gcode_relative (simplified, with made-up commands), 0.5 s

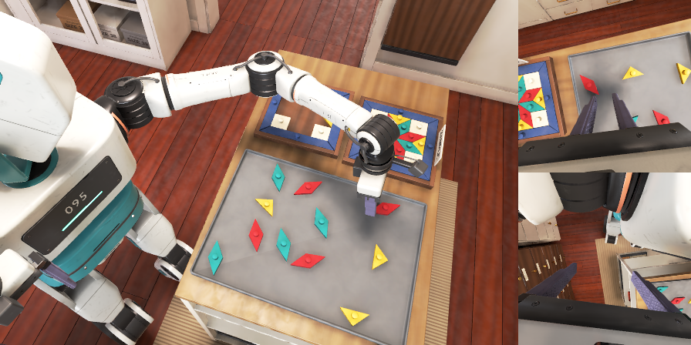R 213 -181 227, 0 0 -100, 0 100 0, 128. L 605 427 96, 22 4 -97, 21 -98 0, 36. Base. Camera 599 -67 936, -28 42 -86, 83 56 1

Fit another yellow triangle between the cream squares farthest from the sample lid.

T2 G91 G1 X67.5 Y-67.7 Z-21.4 A0.3 B-1.3 C-1.7 S36.4
